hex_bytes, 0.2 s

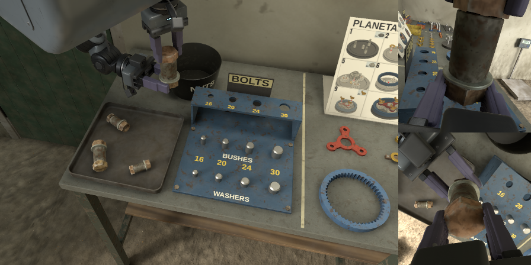R -74 517 666, 0 100 0, 84 0 54, 45. L -76 616 666, 89 0 -45, -45 -1 -89, 44. Base. Camera 804, 1 78 62, 100 -1 0

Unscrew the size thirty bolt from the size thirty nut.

7FD8007F58057FD2D7A61800800800800800800A1D800800800
